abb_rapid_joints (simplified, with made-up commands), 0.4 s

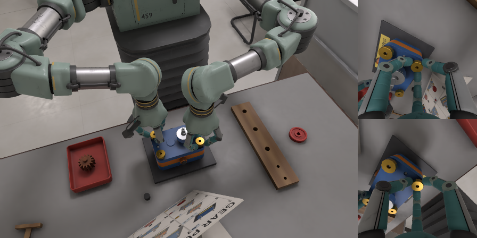R joints 97 33 -107 120 -119 90 52, 416 -125 95, 1 0 -100, -99 -15 -1, 25, tips 0 -20 145, 18 10 146, -18 8 145. L joints 87 12 -93 93 -127 104 105, 485 -5 95, 1 -1 -100, 54 84 0, 25, tips 0 20 145, 19 -9 146, -19 -10 145. Torso joints 328. Base. Camera 864 -162 763, -57 15 -80, 31 95 -5
T_ROB_R: MoveAbsJ [97.3,32.8,-107.4,119.9,-118.6,89.7,51.5], v10, fine, tool0;
T_ROB_R: g_MoveTo 24.6;
T_ROB_R: Set_thumb [0.0,-20.4,145.2];
T_ROB_R: Set_index [18.3,10.0,145.6];
T_ROB_R: Set_middle [-17.8,8.5,145.4];
T_ROB_L: MoveAbsJ [86.8,12.3,-92.7,92.5,-126.6,104.4,104.9], v10, fine, tool0;
T_ROB_L: g_MoveTo 24.8;
T_ROB_L: Set_thumb [0.0,19.5,145.2];
T_ROB_L: Set_index [18.7,-9.0,145.9];
T_ROB_L: Set_middle [-18.5,-10.0,145.4];
Set_torso [328.1];
Set_base [0.0,0.0,0.0];

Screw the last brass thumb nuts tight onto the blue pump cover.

T_ROB_R: MoveAbsJ [97.3,32.8,-107.1,119.8,-118.4,89.9,52.9], v10, fine, tool0;
T_ROB_R: g_MoveTo 6.6;
T_ROB_R: Set_thumb [0.0,-10.5,141.6];
T_ROB_R: Set_index [4.2,2.7,139.1];
T_ROB_R: Set_middle [-3.5,2.4,139.0];
T_ROB_L: MoveAbsJ [87.2,12.2,-93.1,92.5,-125.9,104.1,103.5], v10, fine, tool0;
T_ROB_L: g_MoveTo 5.1;
T_ROB_L: Set_thumb [0.0,9.4,141.0];
T_ROB_L: Set_index [2.6,-1.4,137.7];
T_ROB_L: Set_middle [-3.6,-2.3,138.1];
Set_torso [327.2];
Set_base [-0.1,0.0,0.0];
